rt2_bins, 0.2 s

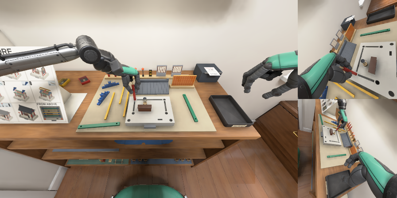R 418 -330 188, 2 1 -100, 64 77 2, 31, tips 15 24 124, 24 69 125, 6 70 125, -10 40 66, -21 39 60. L 529 72 93, -5 -4 -100, -71 71 1, 3, tips 15 -38 125, 24 -57 125, 6 -55 125, -10 -43 56, -22 -42 51. Base. Head 0 33. Camera 195 0 391, 68 0 -73, 0 -100 0

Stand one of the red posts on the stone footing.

0 128 128 128 128 128 128 174 128 128 128 128 128 128 128 128 128 128 128 128 128 128 128 125 128 127 128 116 128 255 128 128 128 128 128 128 128 128 128 128 128 128 128 128 128 128 128 128 128 128
